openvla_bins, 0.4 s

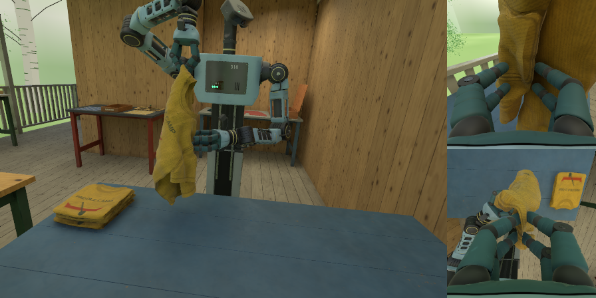R -129 -270 804, -8 99 15, -99 -9 6, 0, tips 17 -2 130, 19 12 131, -19 2 131, -19 -11 132. L -105 -27 846, -88 11 -47, -48 -28 83, 36, tips 19 26 131, 19 -26 131, -19 -26 131, -19 25 131. Base. Camera 533, 6 -96 -29

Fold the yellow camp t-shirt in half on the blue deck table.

128 128 128 128 128 128 0 128 128 128 128 128 128 128 128 128 128 128 128 123 128 127 132 96 120 82 128 128 128 128 128 128 128 128 128 128 128 128 128 128 128
